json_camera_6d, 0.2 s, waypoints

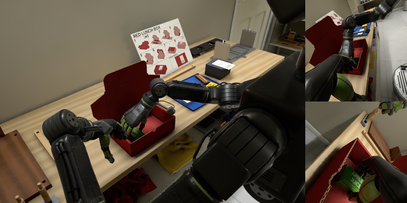R -75 131 946, -15 69 71, -76 38 -53, 45, tips 14 16 124, 20 76 125, 4 76 125, -12 75 122, -27 72 109. L -111 143 704, 30 78 56, -28 63 -73, 75, tips 15 -1 124, 21 -92 125, 4 -91 125, -12 -92 122, -27 -93 108. Base. Camera 1482, -3 -81 -58
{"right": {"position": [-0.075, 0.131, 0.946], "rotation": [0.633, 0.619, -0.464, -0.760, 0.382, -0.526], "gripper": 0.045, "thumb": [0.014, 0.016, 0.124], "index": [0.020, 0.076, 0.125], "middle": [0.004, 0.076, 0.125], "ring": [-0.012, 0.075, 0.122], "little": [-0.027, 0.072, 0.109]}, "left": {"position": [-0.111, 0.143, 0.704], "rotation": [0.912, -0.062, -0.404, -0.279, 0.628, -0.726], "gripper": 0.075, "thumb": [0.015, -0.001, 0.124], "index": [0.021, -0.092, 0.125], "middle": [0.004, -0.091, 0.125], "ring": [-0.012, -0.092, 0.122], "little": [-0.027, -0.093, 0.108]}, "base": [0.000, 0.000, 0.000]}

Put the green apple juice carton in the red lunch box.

{"right": {"position": [-0.075, 0.132, 0.947], "rotation": [0.634, 0.616, -0.468, -0.761, 0.386, -0.522], "gripper": 0.031, "thumb": [0.014, 0.021, 0.124], "index": [0.020, 0.073, 0.125], "middle": [0.004, 0.075, 0.125], "ring": [-0.012, 0.074, 0.122], "little": [-0.027, 0.072, 0.109]}, "left": {"position": [-0.111, 0.143, 0.704], "rotation": [0.912, -0.062, -0.405, -0.279, 0.629, -0.726], "gripper": 0.075, "thumb": [0.015, -0.002, 0.124], "index": [0.021, -0.092, 0.125], "middle": [0.004, -0.091, 0.125], "ring": [-0.013, -0.092, 0.122], "little": [-0.027, -0.093, 0.109]}, "base": [0.000, 0.000, 0.000]}
